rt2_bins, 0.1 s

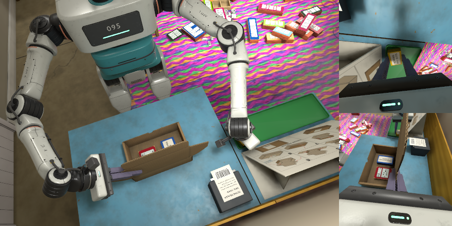R 605 -75 163, -4 70 -72, 100 3 -3, 2. L 581 372 30, -11 35 -93, -96 -28 0, 44. Base. Camera 811 48 917, -45 6 -89, 30 95 -9

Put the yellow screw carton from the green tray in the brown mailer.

0 128 128 128 128 128 128 248 128 128 134 128 128 128 171 128 128 128
